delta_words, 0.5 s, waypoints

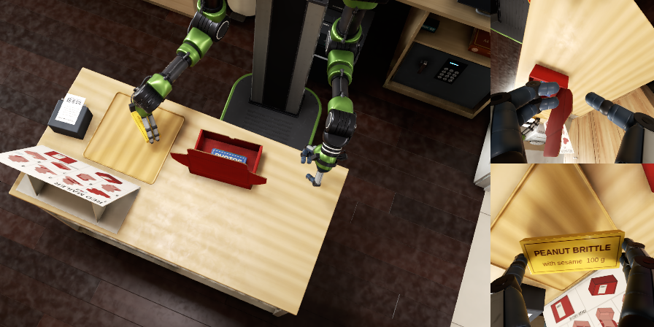R -344 1672 727, -6 97 -22, 50 -16 -85, 126, tips 0 -77 144, 12 77 145, -12 77 144. L 222 1553 512, -39 92 -4, 10 0 -100, 35, tips 0 26 130, 12 -25 130, -12 -25 130. Base. Camera 2548, 1 95 32, 100 -1 0

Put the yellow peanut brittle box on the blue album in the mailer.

R right 207 up 11 near 75 tipaway 4 ccw 33 tipleft 6 close 4t500516505i500487505m500489504 L right 0 open 1t500501499i500500500m500500500 B500500500
